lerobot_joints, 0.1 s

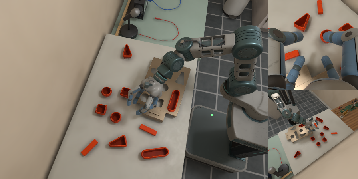R joints 12 -19 17 109 -42 14 106, 658 239 130, 36 70 -62, 42 -71 -56, 65, tips 0 -42 158, 42 0 157, 0 42 158, -42 0 157. Torso joints 543. Base. Camera 584 534 961, 13 -41 -91, -95 -32 1
{"j1.pos": 11.9, "j2.pos": -18.5, "j3.pos": 16.7, "j4.pos": 108.5, "j5.pos": -42.4, "j6.pos": 14.4, "j7.pos": 106.0, "grip.pos": 41, "thumb_x.pos": 0.0, "thumb_y.pos": -41.9, "thumb_z.pos": 157.8, "index_x.pos": 42.0, "index_y.pos": 0.0, "index_z.pos": 157.4, "middle_x.pos": 0.0, "middle_y.pos": 42.4, "middle_z.pos": 157.8, "ring_x.pos": -42.2, "ring_y.pos": 0.0, "ring_z.pos": 157.1, "t1.pos": 542.5, "forward.pos": 0.0, "left.pos": 0.0, "turn_left.pos": 0.0}

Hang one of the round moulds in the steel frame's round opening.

{"j1.pos": 5.5, "j2.pos": -17.0, "j3.pos": 20.2, "j4.pos": 102.7, "j5.pos": -33.4, "j6.pos": 11.6, "j7.pos": 112.6, "grip.pos": 41, "thumb_x.pos": 0.0, "thumb_y.pos": -41.6, "thumb_z.pos": 158.1, "index_x.pos": 42.1, "index_y.pos": 0.0, "index_z.pos": 157.4, "middle_x.pos": 0.0, "middle_y.pos": 41.8, "middle_z.pos": 157.7, "ring_x.pos": -42.2, "ring_y.pos": 0.0, "ring_z.pos": 157.0, "t1.pos": 542.5, "forward.pos": 0.0, "left.pos": 0.0, "turn_left.pos": 0.0}
